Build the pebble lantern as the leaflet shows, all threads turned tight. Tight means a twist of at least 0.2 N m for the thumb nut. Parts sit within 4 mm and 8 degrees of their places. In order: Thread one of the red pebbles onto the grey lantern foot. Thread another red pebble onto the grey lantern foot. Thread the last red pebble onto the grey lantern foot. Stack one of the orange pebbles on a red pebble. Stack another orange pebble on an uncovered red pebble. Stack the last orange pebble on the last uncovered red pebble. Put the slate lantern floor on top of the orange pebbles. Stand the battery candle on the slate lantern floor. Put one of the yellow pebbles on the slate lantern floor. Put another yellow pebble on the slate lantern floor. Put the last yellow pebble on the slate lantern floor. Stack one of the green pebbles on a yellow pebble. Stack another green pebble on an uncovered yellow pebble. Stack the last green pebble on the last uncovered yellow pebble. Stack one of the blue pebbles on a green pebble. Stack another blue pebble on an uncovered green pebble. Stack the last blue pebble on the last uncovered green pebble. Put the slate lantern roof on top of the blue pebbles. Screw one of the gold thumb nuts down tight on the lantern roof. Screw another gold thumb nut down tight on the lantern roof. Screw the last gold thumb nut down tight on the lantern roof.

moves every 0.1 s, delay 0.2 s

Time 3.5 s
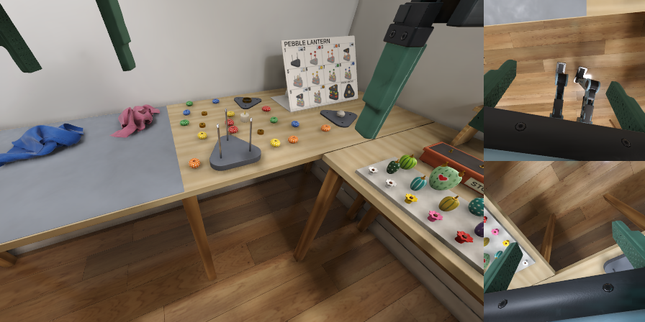C541 R545525287499600500400499493110e612503269 L448517314500600500600500507110e401498265 E496541

hold
R500497499e497507509 L500497499
R500490499e495505513 L500489499e501489497
R500482500e497491505 L500481499e502481496
R500476499e498480498 L500476499501500500500e503477496
R500476499e498479497 L500477500e504479497
R500480501e498481497 L500480501e504481499
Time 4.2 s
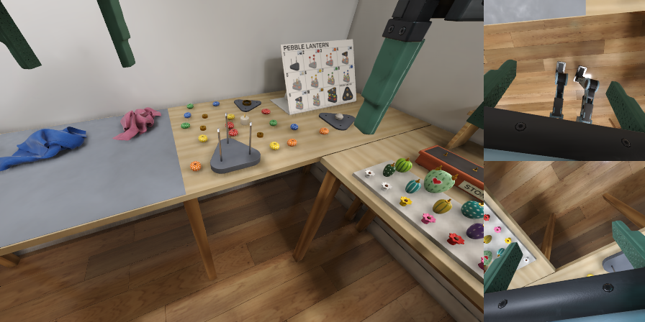C541 R545524288499600500400499493110e610506273 L448516315500600501600500507110e401498266 E496541

R500487502e501484498 L500487502499500500500e502484499
Re501491499 Le500491500
hold
hold
hold
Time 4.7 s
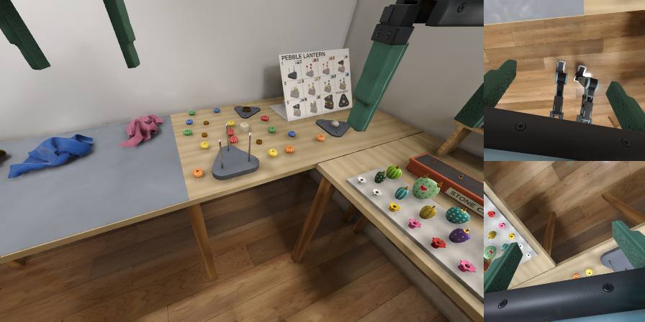C541 R545525291499600500400499493110e610507274 L448518317500600500600500506110e402498267 E496540

L500499500
hold
B506497505
B517492513
B528486522
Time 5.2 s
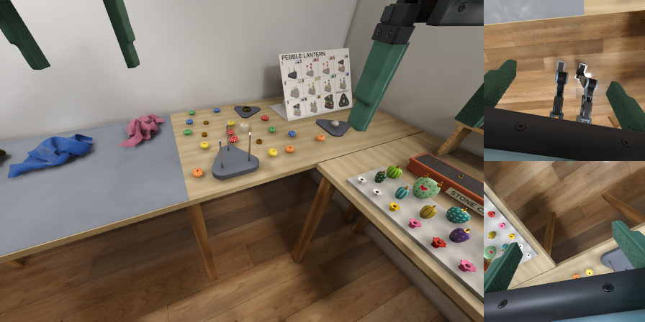C541 R545525291500600500400500493110e610507275 L448517317500600500600500507110e403498268 E496540

R501502505 B539481529
B547477535
B553475540
B556474543
B555474543
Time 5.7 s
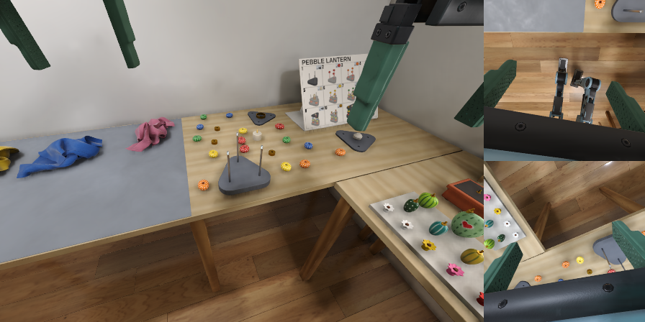C541 R545525291499600500400500493110e610507269 L448517317500600500600500507110e402498266 E496540

B553474541
B549477537
B541481531
B532485525
B520490517
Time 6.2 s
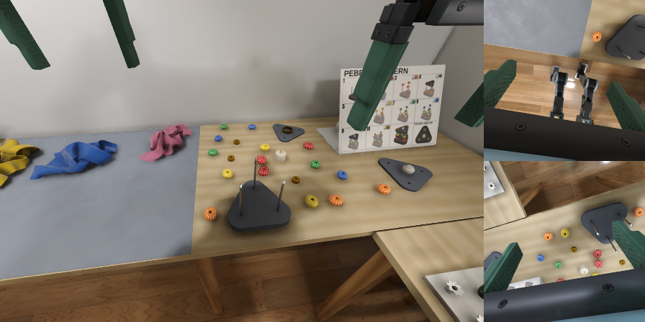C541 R545525291499600500400499493110e610507273 L448517317500600500600500507110e402498266 E496541

B509495507
hold
hold
hold
hold
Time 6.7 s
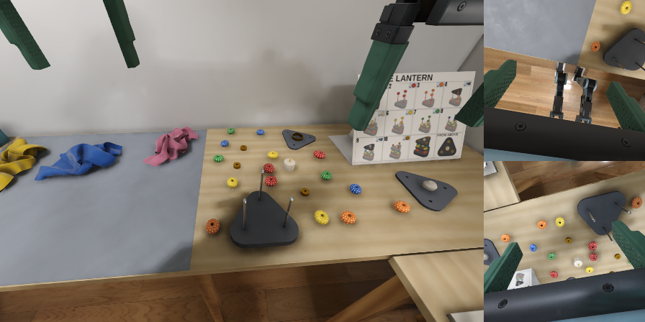C541 R545525291499600500400499493110e610507274 L448517317500600500600500507110e402498267 E496541

hold
hold
hold
R498506506499508500460
R496513514498517500460
R494521522497526500460
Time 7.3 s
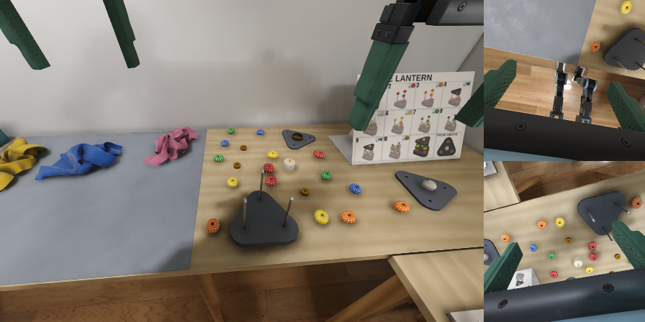C541 R545525291499600500400499495110e610507274 L448517317500600500600500507110e402498267 E496541

R491527528496533501460e495506507
R490530532496538502473e495506507
R490530533496539502500
R490531533496540503500
R490532533497540504500
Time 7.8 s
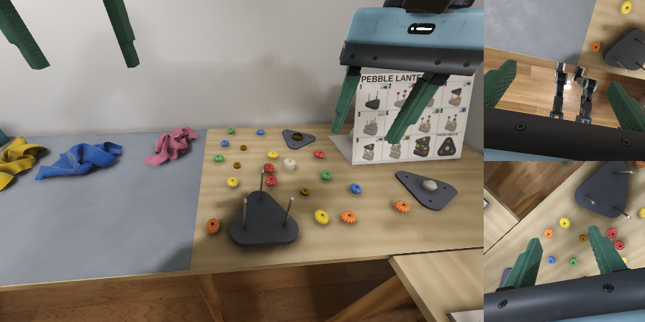C541 R540538305496600494414500551052e607511279 L448517317500600500600500507110e402498267 E496541

R490531533498540505500e498512507
R490531534499540505500e497509506
R490531534499540505500e496508506
R490531533500540505500
R490530533501540505500
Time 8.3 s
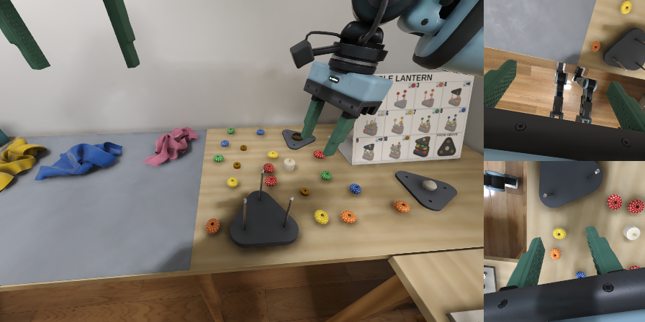C541 R535555324483598495474500597052e605517283 L448517317500600500600500507110e402498267 E496541

R490530533502540505500
R490530534503540505500
R489531534503540505500
R489530534504540505500e485505509
R490530533505540504500e482503509
